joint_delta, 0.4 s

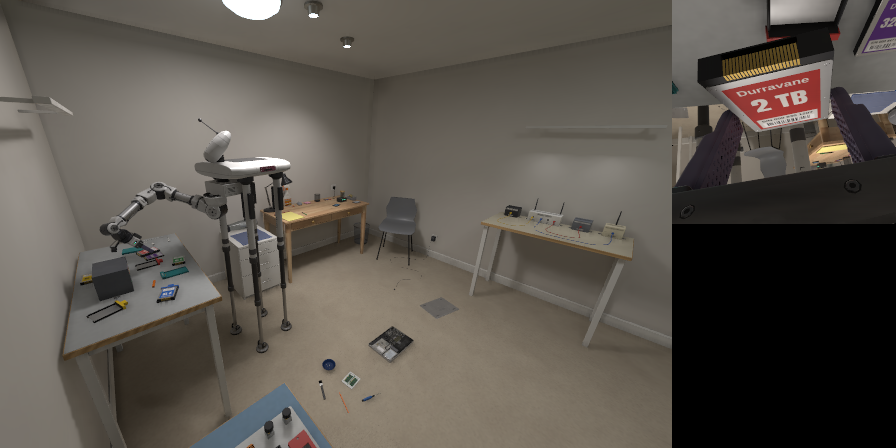R joints 61 112 -114 96 -53 102 22, 608 -169 120, -63 -2 -77, 3 -100 0, 69. Torso joints 678. Base. Camera 1135 1522 784, -79 -52 -33, -56 83 2

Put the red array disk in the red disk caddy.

R510435450409491469524490 B500500500
